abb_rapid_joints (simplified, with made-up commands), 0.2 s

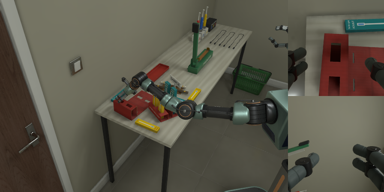R joints 50 1 135 49 -78 6, 487 -67 530, 63 73 25, -15 -20 97, 50, tips 0 -34 146, 12 33 146, -12 33 147. L joints 56 57 41 31 -72 89, 561 813 146, 45 38 -81, 65 -76 1, 87, tips 0 53 146, 12 -52 147, -12 -51 147. Torso joints 637. Base. Camera -714 908 1130, 78 -14 -61, -18 -98 0
T_ROB_R: MoveAbsJ [50.4,1.1,135.2,49.0,-78.3,5.7], v10, fine, tool0;
T_ROB_R: g_MoveTo 49.8;
T_ROB_R: Set_thumb [0.0,-34.1,145.5];
T_ROB_R: Set_index [11.5,32.9,146.3];
T_ROB_R: Set_middle [-11.5,32.8,146.6];
T_ROB_L: MoveAbsJ [56.1,56.9,40.8,30.8,-71.9,89.0], v10, fine, tool0;
T_ROB_L: g_MoveTo 87.4;
T_ROB_L: Set_thumb [0.0,52.9,145.7];
T_ROB_L: Set_index [11.5,-51.7,146.8];
T_ROB_L: Set_middle [-11.5,-51.4,147.0];
Set_torso [637.4];
Set_base [0.0,0.0,0.0];

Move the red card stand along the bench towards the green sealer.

T_ROB_R: MoveAbsJ [50.4,1.0,135.1,49.0,-78.3,5.6], v10, fine, tool0;
T_ROB_R: g_MoveTo 50.1;
T_ROB_R: Set_thumb [0.0,-33.7,145.6];
T_ROB_R: Set_index [11.5,32.7,146.4];
T_ROB_R: Set_middle [-11.5,32.3,146.6];
T_ROB_L: MoveAbsJ [55.7,55.7,38.3,30.0,-69.6,88.2], v150, fine, tool0;
T_ROB_L: g_MoveTo 87.9;
T_ROB_L: Set_thumb [0.0,53.1,145.7];
T_ROB_L: Set_index [11.5,-51.1,146.5];
T_ROB_L: Set_middle [-11.5,-51.7,147.0];
Set_base [0.2,0.0,0.0];
